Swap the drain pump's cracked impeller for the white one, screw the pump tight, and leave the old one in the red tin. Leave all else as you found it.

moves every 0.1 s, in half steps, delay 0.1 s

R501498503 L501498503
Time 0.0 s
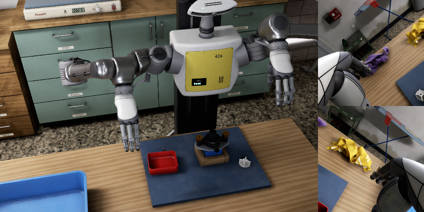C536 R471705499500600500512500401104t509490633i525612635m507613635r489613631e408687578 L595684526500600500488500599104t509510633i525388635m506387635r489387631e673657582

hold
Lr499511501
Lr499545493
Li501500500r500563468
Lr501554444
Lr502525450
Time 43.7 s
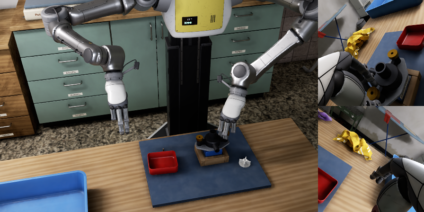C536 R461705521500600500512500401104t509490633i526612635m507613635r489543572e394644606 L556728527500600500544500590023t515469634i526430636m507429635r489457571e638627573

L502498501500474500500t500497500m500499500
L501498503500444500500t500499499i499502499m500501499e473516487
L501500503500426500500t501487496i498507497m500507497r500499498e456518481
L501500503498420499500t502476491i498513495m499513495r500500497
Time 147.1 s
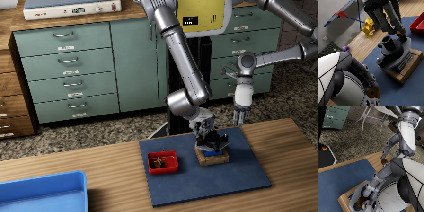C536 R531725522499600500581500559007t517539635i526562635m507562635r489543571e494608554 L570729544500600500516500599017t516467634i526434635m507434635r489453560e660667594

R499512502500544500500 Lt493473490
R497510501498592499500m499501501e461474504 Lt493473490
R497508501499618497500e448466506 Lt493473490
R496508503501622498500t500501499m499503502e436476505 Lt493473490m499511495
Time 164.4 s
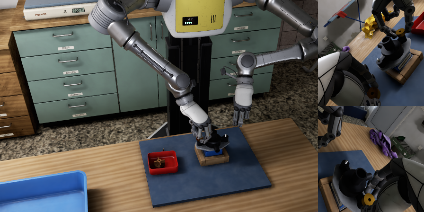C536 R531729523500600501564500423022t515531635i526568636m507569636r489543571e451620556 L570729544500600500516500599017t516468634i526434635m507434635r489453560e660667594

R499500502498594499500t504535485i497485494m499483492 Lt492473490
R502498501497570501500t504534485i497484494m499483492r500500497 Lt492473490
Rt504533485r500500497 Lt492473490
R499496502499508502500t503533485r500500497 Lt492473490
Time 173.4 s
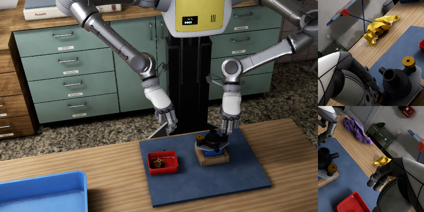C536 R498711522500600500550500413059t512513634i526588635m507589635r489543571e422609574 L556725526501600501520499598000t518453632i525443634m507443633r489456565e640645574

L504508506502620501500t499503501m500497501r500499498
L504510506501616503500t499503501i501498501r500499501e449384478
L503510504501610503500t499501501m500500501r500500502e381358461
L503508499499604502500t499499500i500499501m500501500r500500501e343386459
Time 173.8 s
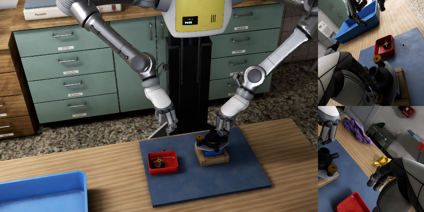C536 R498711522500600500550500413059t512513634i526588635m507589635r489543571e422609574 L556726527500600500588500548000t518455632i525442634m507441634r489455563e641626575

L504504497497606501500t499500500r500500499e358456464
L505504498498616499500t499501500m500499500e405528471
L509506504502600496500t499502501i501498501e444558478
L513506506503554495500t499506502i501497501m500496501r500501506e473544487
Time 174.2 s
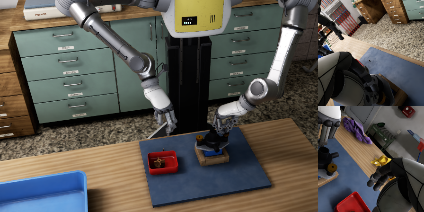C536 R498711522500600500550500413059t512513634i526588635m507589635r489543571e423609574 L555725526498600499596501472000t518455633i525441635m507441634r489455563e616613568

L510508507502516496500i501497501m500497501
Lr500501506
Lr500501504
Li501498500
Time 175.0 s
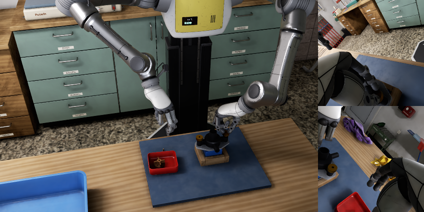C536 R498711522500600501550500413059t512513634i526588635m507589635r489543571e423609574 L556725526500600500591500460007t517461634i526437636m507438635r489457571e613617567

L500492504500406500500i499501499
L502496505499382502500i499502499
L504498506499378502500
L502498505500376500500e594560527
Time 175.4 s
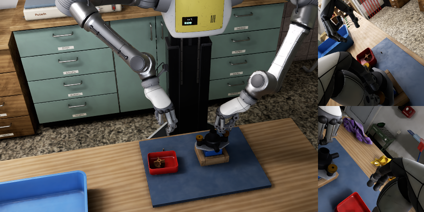C536 R498711522500600500550500413059t512513634i526588635m507589635r489543571e422609574 L556724526500600500597500525007t517461634i526438635m507438635r489457571e627613571

L501498503498376499500
L499498502498376499500e520576500
L499498502498376499500e479556483
L498498504496376498500e441540470
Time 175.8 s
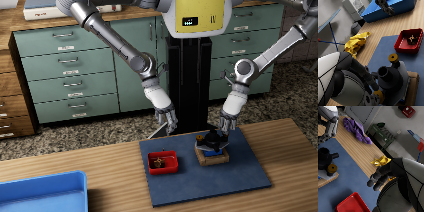C536 R498711522500600500550500413059t512513634i526588635m507589635r489543571e422609575 L556724527500600502541498591006t517461634i525438635m507438635r489457571e640626574

L498498504496376498500
L497500501499376497500e404538465
L499502502499376497500e396534471
L499500502499378497500
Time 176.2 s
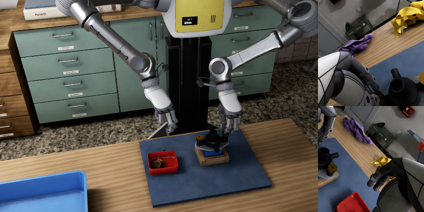C536 R498711522500600500550500413059t512513634i526588635m507589635r489543571e422609574 L556724526499600501454498589006t517461634i525438635m507438635r489457571e626634568

L498500504499386497500e412544485
L499512506502428496500
L499514502499480497500
L502510501498544499500
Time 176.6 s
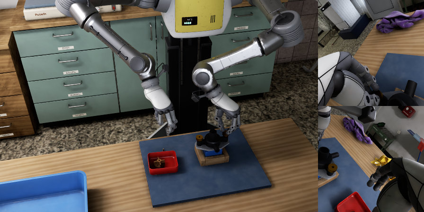C536 R498711522500600500550500413059t512513634i526588635m507589635r489543571e423609574 L556725527500600500410499543006t517461634i525438635m507438635r489457571e611641565

L503508504500594500500e552474507
L503506504500618500500m501498502e575462514
L505506504500624500500
L505506504502626501500m501497503e597476528
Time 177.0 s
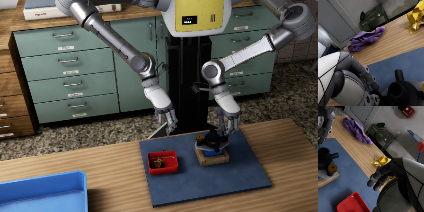C536 R498711522500600500550500413059t512513634i526588635m507589635r489543571e423609574 L555726526500600500455500589005t517461634i525438635m507440634r489457571e620636566

L505506504502626501500m500496503e591476532
L505506504499624502500m500495503e574472531
L506508505499626502500m500494503
L507508503501626503500m501492504
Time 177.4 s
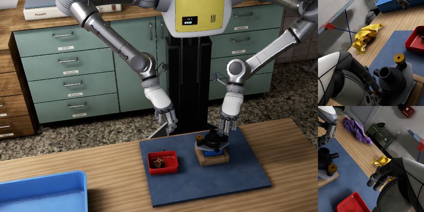C536 R498711522500600500550500413059t512513634i526588635m507589635r489543571e423609574 L555726527501600500541500591004t517461634i525438635m506442634r489457571e637629572

L506508501501626503500t500501500m501492504
L505506498501624503500m501491504e431450478
L505506498500624500500
L504506500501624498500m501490504
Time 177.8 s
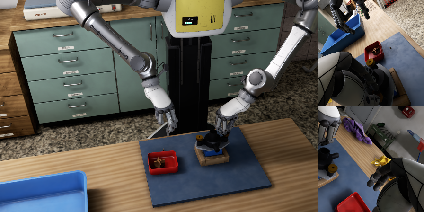C536 R498711522500600500550500413059t512513634i526588635m507589635r489543571e423609574 L556726527500600499597500524005t517461634i525438635m507441634r489457571e633618572

L504504500503616499500m500490505e414540471
L505494503503574499500m500490505
L505486504503522499500
L502488505500456500500m501492503
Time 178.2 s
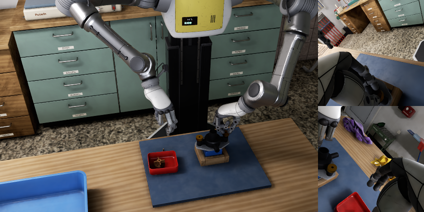C536 R498712522500600501550500413059t512513634i526588635m507589635r489543571e423609574 L556725526500600500592500460008t517461634i526438635m507435637r489457571e618620567

R502496505498500499500 L502494505500406500500m501500500
L504496506500382500500m500506497
L503498504500376500500m499507497
L500500504498376499500
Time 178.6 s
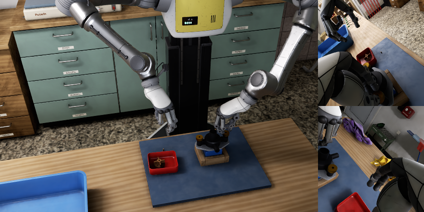C536 R498711522500600500550500413059t512513634i526588635m507589635r489543571e422609575 L556724526500600501597499525009t517461634i526438635m507435637r489457571e629615571

L500500504498378499500
L501498503497378501500
L501498503497376501500e475548484
L501498503498376499500
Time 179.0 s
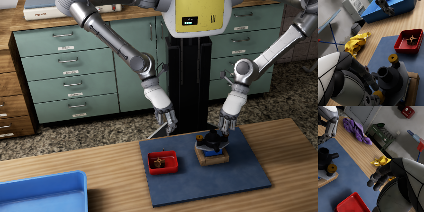C536 R498711522500600500550500413059t512513634i526588635m507589635r489543571e422609575 L556724526499600501541499591007t517461634i526438635m507438636r489457571e638623573

R501498503 L496498503499376497500e412526465
L496500503499378497500
L497500501499378497500e400534473
L501502503500376496500
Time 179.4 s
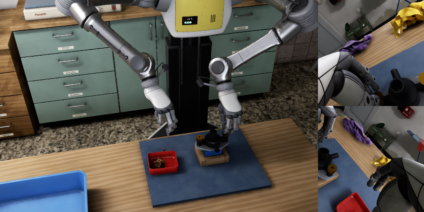C536 R498711522500600500550500413059t512513634i526588635m507589635r489543571e422609574 L556724526498600501454499589007t517461634i526438635m507438636r489457571e624629568

L500500504500384496500e414540486
L499502506499426497500
L498498504499472497500
hold
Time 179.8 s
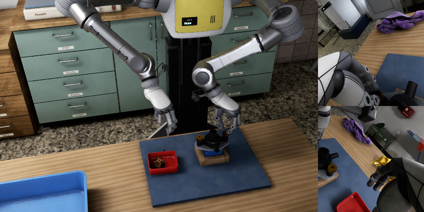C536 R498711522501600500550500413059t512513634i526588635m507589635r489543571e422609574 L556724526499600500409500542007t517461634i526438635m507438636r489457571e609636565

hold
L502508501
L502516501500508500500
L502514501500550500500e521494501
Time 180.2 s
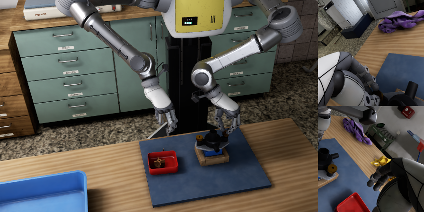C536 R498711522500600500550500413059t512513634i526588635m507589635r489543571e422609574 L556725526500600500409500542007t517461634i526438635m507438635r489457571e608636564

L501508503502596501500e555472506
L502506505502618501500m501497502e580470513
L505506504501624503500e590470520
L505506504501624503500m501495502
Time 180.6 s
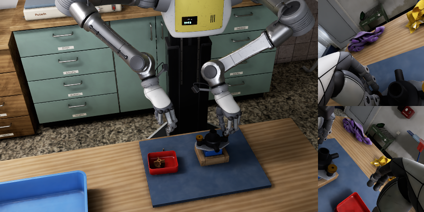C536 R498711522501600500550500413059t512513634i526588635m507589635r489543571e422609574 L555726526501600500454500589005t517461634i526438635m507441634r489457571e617632566

L505506504499626502500m500494503e594482531
L506506505499626502500
L506506505499624502500t500500501m500493504e557480525
L508506502501624503500e523472513
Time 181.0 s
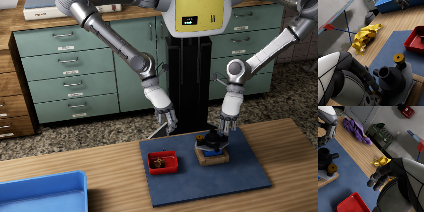C536 R498711522500600500550500413059t512513634i526588635m507589635r489543571e422609574 L555726527501600500542500591005t517461634i526438635m506441634r489457571e635626572

L506508501502624501500m501492504
L507508499502624501500
L505508498501624503500t500501500m501491504e428494475
L505506498501624503500m501491505e423528470
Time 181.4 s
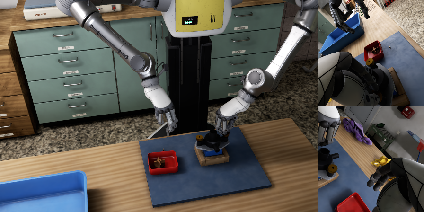C536 R498711522500600500550500413059t512513634i526588635m507589635r489543571e422609574 L556726527501600500597499524004t517460635i526438635m507440634r489457571e632617572

L505506498500592500500m501490505
L504508502501544498500t500502500
L503508504m500490505
hold
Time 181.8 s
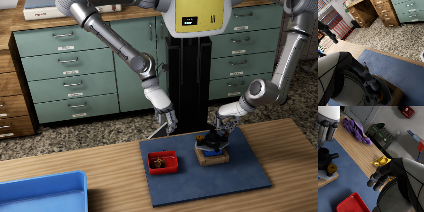C536 R498711522501600500550500413059t512513634i526588635m507589635r489543571e422609574 L556726526500600499596500472005t517460634i526437635m507440634r489457571e622620568

hold
L502498501500500500500m500489505
Lm501489505
Li500502500
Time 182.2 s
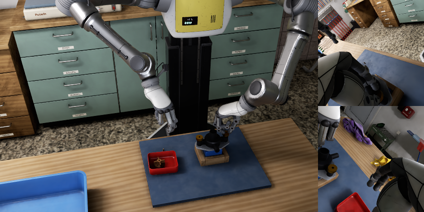C536 R498711522500600500550500413059t512513634i526588635m507589635r489543571e422609574 L556725526500600499596500472008t517462634i526438635m507437636r489457571e621620568

Lt500499500
Li500500501
Li500499500
L502498505m500493503
L501494507503496499500m500493502e506508501
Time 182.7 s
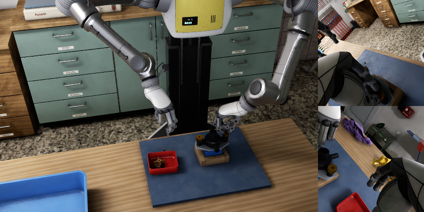C536 R498711522500600500550500413059t512513634i526588635m507589635r489543571e422609575 L556725526500600499596500472007t517461634i526438636m507436636r489457571e621620568

L501494507503458499500m500495502e537500511
L500498504500412500500m500503498
L501498503500388500500m500503498
L501498503499384502500m500504498
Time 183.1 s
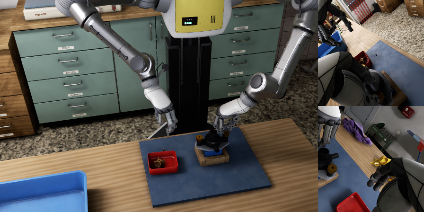C536 R498711522501600500550500413059t512513634i526588635m507589635r489543571e422609575 L556725527500600500599500513009t517461634i526438636m507433637r489457571e629618570

L500498504497382501500m500504499
L500500504498382499500
L500500504498382499500
L500500504498382499500e453524478
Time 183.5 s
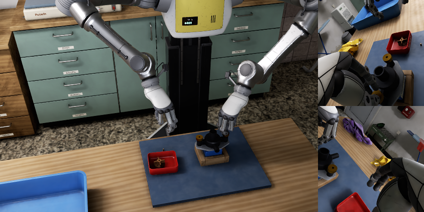C536 R498711522500600500550500413059t512513634i526588635m507589635r489543571e422609575 L556724527499600501555500584007t517461634i526438636m507438636r489457571e637619573

L498500504499384497500
L497500501499384497500e409518468
L497500501499382497500
L499498502499382497500e407528476
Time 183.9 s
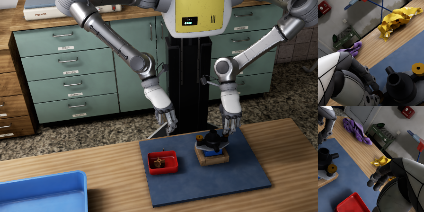C536 R498711522500600500550500413059t512513634i526588635m507589635r489543571e422609575 L556725527499600500473499596007t517461634i526438636m507438636r489457571e625624568

L498500504501384498500
L498500504501388498500e416536487
L498510504502426496500
L498516504501474498500
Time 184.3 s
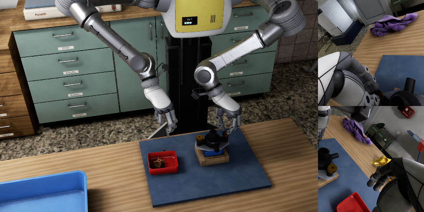C536 R498711522500600500550500413059t512513634i526588635m507589635r489543571e422609574 L556725527499600500412499547007t517461634i526438636m507438636r489457571e609630565

L501514503498538499500
L500512504500592500500m500499501
L500510504502618501500e572474512
L502510505502624501500t500501500i500501500m500496502e584472518
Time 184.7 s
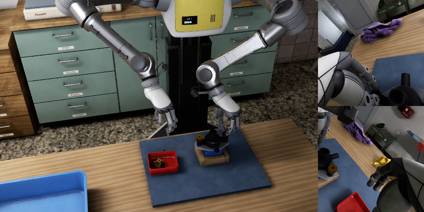C536 R498711522501600500550500413059t512513634i526588635m507589635r489543571e422609574 L556726526500600500434501575004t517460634i526438636m507441634r489457571e611630565

L502510505502626501500e591480523
L502510505502626501500m500495503e589484527
L504510506501626503500t500502501e578490528
L505510504501626503500m501493504e561492525
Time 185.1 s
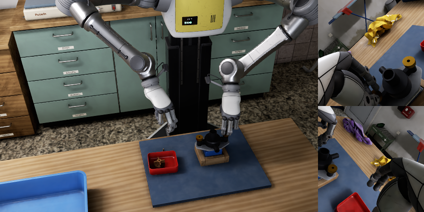C536 R498711522501600500550500413059t512513634i526588635m507589635r489543571e422609574 L556726527501600500517500598004t517460634i526438636m506441633r489457571e628623569

L505510504500626500500
L504510502500626500500m501492505
L504510502501626503500t499503501m501491505
L505510503502624501500e457522479
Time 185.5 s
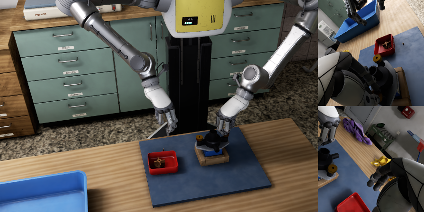C536 R498711522500600500550500413059t512513634i526588635m507589635r489543571e422609574 L556726527501600500588500547004t517460634i526438636m507442634r489457571e635619573

L505510503502624501500m501489505e436538472
L504510502502620501500e428558470
L504510502502580501500m501488505e449552481
L504510502501534498500e474534490
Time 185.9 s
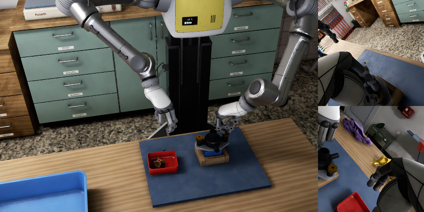C536 R498711522500600500550500413059t512513634i526588635m507589635r489543571e422609574 L556726527499600500594501466004t517460635i526438636m507441634r489457571e625623568

Lm501488505
Lm501488505
Lm500487505
L503500504t499504500i499500499m500487506
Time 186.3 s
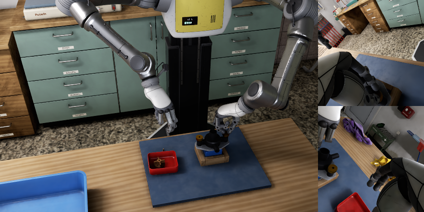C536 R498711522500600500550500413059t512513634i526588635m507589635r489543571e422609574 L556726526500600500592500460005t517460634i526438636m507440634r489457571e622626567

L503492504500496500500m500486506
L501492503500458500500t500502500
L500496504500412500500t500498500m501491503
L499496506500384500500i501500501m500499500
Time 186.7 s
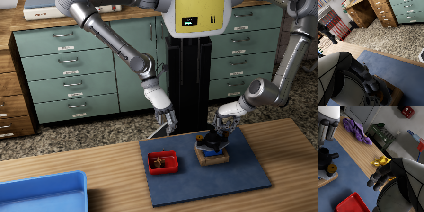C536 R498712522501600500550500413059t512513634i526588635m507589635r489543571e422609574 L556725526500600500598500480013t516464635i525438635m507431639r489457571e625624568

L498496504500378500500m500501500
L499498502500376500500m499503499
L499498502498378499500m500507497
L501500503498378499500m500506497
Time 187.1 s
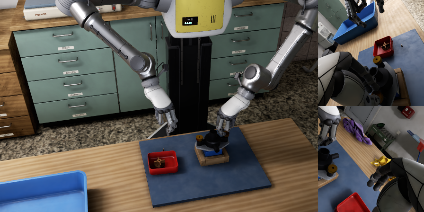C536 R498711522500600500550500413059t512513634i526588635m507589635r489543571e422609575 L556725527500600502577499563010t517461635i526438636m507432638r489457571e634617573

L501498503498376499500e441502479
L500500504496378498500
L498500504497378496500e401508471
L499502502500378496500
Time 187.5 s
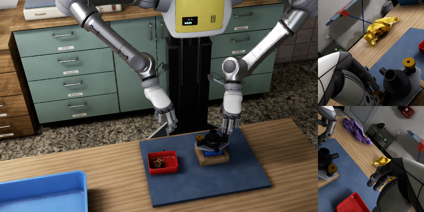C536 R498711522500600500550500413059t512513634i526588635m507589635r489543571e422609574 L556725527498600501498499600007t517461635i526438636m507437636r489457571e625616570

L497500501500378496500e393520478
L497502501499378497500
L496500503499382497500e415538488
L498510504501422498500
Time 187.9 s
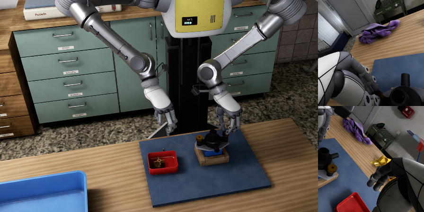C536 R498711522501600500550500413059t512513634i526588635m507589635r489543571e422609574 L556725527499600499421500562007t517461635i526438636m507437636r489457571e606620565

L498516504501474498500
L501514503501540498500
L500514504502592501500i500498500e540486504
L500514504502618501500e565476508
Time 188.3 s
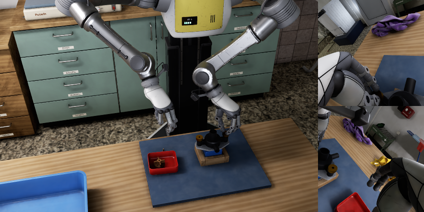C536 R498711522501600500550500413059t512513634i526588635m507589635r489543571e422609574 L556726526501600499419501559006t517461635i525440635m507439635r489457571e601623565

L500514504502626501500i500497501m499499501e583482513
L499514506504628500500e592494517
L499514506504626500500m500498501e596500521
L501514507502626501500i501496501e593510524
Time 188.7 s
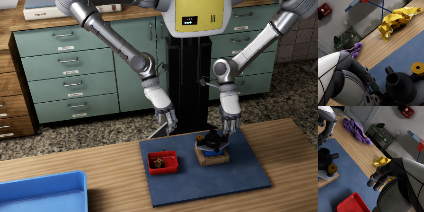C536 R498711522500600500550500413059t512513634i526588635m507589635r489543571e422609574 L556726526501600499495501600005t517461635i525440634m506439635r489457571e617617567

L503514508502626501500t500499499i502495502m500497501e580518522
L506514507502626501500e562526518
L506514507503626499500i502494503m500497502
L506514505503628499500
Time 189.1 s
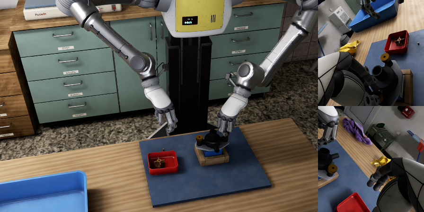C536 R498711522500600500550500413059t512513634i526588635m507589635r489543571e422609574 L555726526500600499575501566005t517461634i525441634m506439635r489457571e633617572

L505514503503626499500t500499500i502493503
L505516503503624499500i502492502
L505514503501620498500i502492502m501497501
L505504504501580498500i502492502
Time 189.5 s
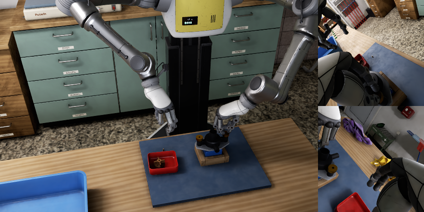C536 R498711522500600500550500413059t512513634i526588635m507589635r489543571e422609574 L556726526500600500599500483005t517461634i525440635m506438635r489457571e630624570

L505494504501528498500i502492502
L504494506501464498500m500498501
L504494506498412499500i499502499m500499501
L504494506498384499500i498505499m500502500
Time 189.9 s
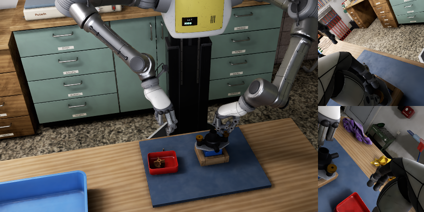C536 R498711522501600500550500413059t512513634i526588635m507589635r489543571e422609574 L556725526501600501598500480010t517460634i527432637m507436636r489457571e626626569

L502496505499378502500m500502499
L498498504499378502500i499503499
L499498502498376499500
L500496500498378499500
